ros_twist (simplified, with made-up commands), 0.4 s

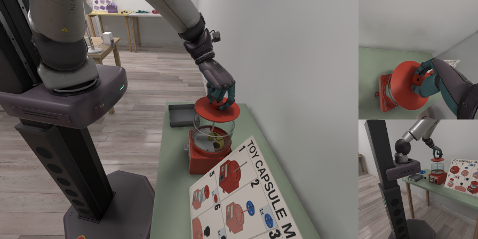R 480 97 999, 1 0 -100, 88 -48 1, 27, tips 15 25 124, 24 67 125, 6 67 125, -10 42 56, -22 41 51. Base. Camera 454 -388 1293, -15 77 -61, 98 22 3

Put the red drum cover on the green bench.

twist: {linear: {x: 0.032, y: 0.142, z: 0.034}, angular: {x: 0.01, y: 0.01, z: -0.12}}
gripper: {position: 0.012}
thumb: {thumb_x: 0.000, thumb_y: 0.000, thumb_z: 0.000}
index: {index_x: 0.000, index_y: 0.000, index_z: 0.000}
middle: {middle_x: 0.000, middle_y: 0.000, middle_z: 0.000}
ring: {ring_x: 0.000, ring_y: 0.000, ring_z: 0.000}
little: {little_x: 0.000, little_y: 0.000, little_z: 0.000}
cmd_vel: {linear: {x: 0.000, y: 0.000}, angular: {z: 0.000}}
